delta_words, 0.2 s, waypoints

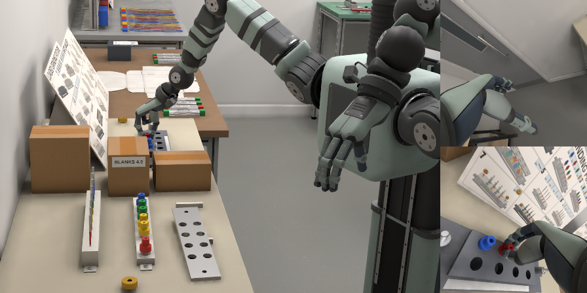R -183 665 1982, 1 100 0, -96 1 27, 8, tips 12 27 105, 21 47 106, 5 48 104, -9 36 48. L 195 388 1009, 0 100 0, 72 0 69, 81, tips 13 10 103, 18 -89 104, 3 -89 105, -11 -90 102. Base. Camera 718, 1 33 94, 100 -4 0

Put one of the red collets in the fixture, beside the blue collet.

R right 0 tipaway 0 open 2t500499500i500501500m500501500r500500500 L right 0 B500500500
